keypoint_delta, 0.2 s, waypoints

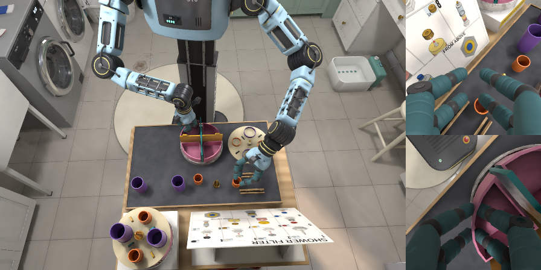R -85 943 550, 0 100 -1, 74 -1 -67, 0, tips 19 -5 130, 19 8 130, -19 7 131, -19 -6 131. L 128 867 286, -53 71 -46, -66 0 75, 14, tips 18 15 131, 19 -15 131, -19 -15 131, -19 15 131. Base. Camera 1034, -1 88 47, 100 1 0

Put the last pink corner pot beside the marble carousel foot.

R499506502498501498505500493t500520488i500471482m500471481r500528481 L500500500500500500500500500t500500500i500500500m500500500r500500500 B500500500
